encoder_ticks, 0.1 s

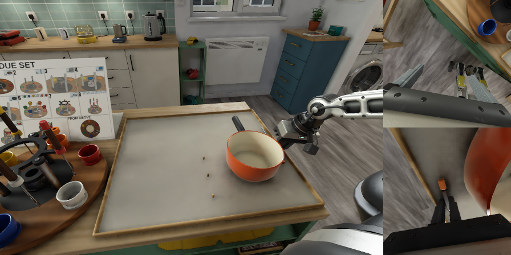R joints 51 107 -81 103 -80 41 -156, 312 -543 24, 32 3 -95, 49 85 19, 11. L joints 114 79 -92 121 -74 106 -135, 330 330 231, 0 0 -100, 0 -100 0, 110. Torso joints 389. Base. Head -34 37. Camera 112 -49 456, 66 -45 -61, -56 -83 0
2623,3264,1125,3223,1132,2515,275,11,3349,2944,1005,3427,1206,3257,510,110,389,0,0,2048,1658,2472

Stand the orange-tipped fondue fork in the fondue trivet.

2623,3264,1125,3222,1132,2515,275,0,3349,2944,1005,3427,1206,3257,511,110,389,0,0,2048,1658,2472
